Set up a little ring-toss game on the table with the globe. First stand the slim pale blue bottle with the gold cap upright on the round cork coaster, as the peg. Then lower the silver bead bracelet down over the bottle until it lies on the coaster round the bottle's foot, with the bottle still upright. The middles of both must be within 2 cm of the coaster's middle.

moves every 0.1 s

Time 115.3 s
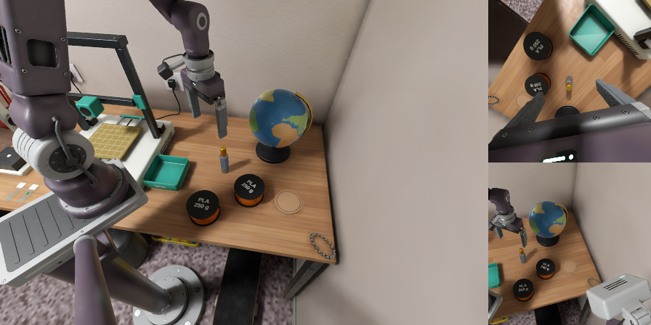C549 R475602371500600500431500572110e441490344

R500500500500500500460
R501502500501499500460
R501505500502497499460
R502510500503494497460
R503514500505491496479
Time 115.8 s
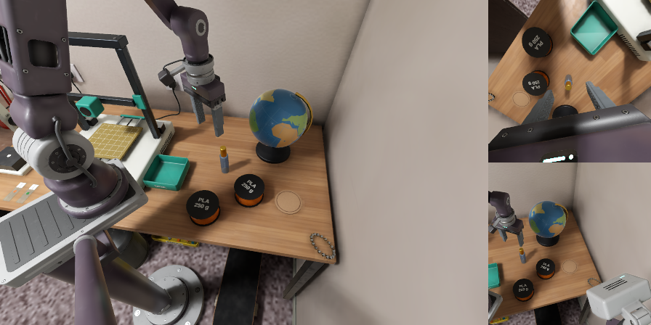C549 R475605371502600503427500568070e441491344

R505518500507488496500
R505521499508487495500
R505523499508486494500
R505523499508485494500
R505521500507486495500
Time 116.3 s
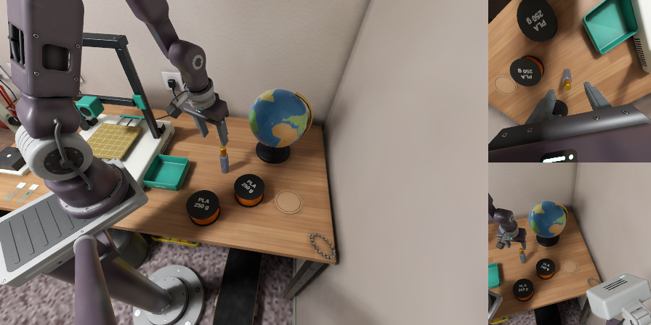C549 R477615370508598516414499551062e448493345

R504518500506489496500
R503514500505491496500
R502509500504494497500
R501505500
R500502500501499500500
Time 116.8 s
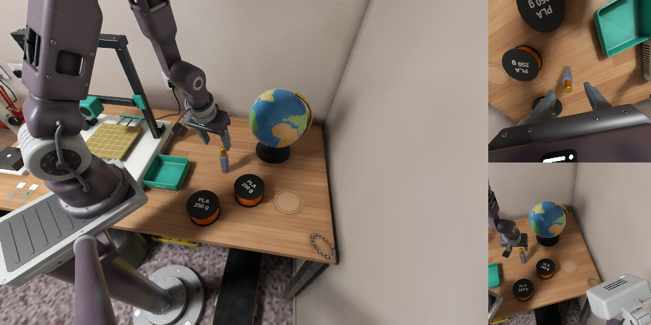C549 R479621370511596525408500538062e456497346

R500500500
hold
hold
R502507501
R504515502
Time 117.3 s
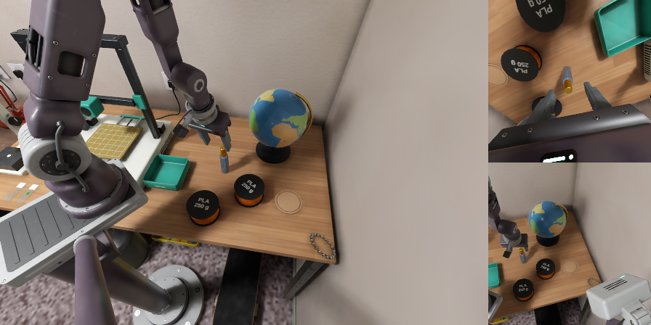C549 R479623371510596526408500538062e457498346

R505526504
R506533506
R506539508
R506539509
R504535509
